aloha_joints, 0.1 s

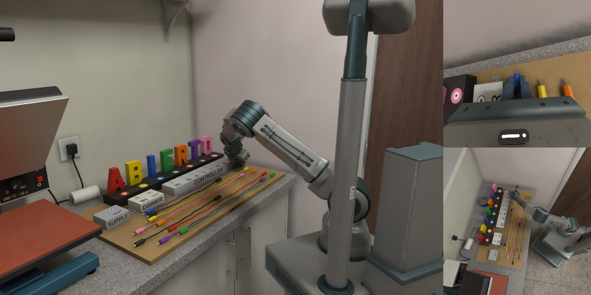R joints 134 -53 128 88 10 29 -107, 724 35 35, 48 -44 -76, -84 -49 -25, 12. Torso joints 491. Base. Camera -652 690 568, 89 -36 -29, -38 -92 -2
[2.340, -0.921, 2.226, 1.540, 0.180, 0.499, -1.865, 0.11, 0.491, 0.000, 0.000, 0.000]

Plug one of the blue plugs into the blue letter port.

[2.341, -0.899, 2.220, 1.531, 0.176, 0.545, -1.869, 0.00, 0.491, 0.000, 0.000, 0.000]
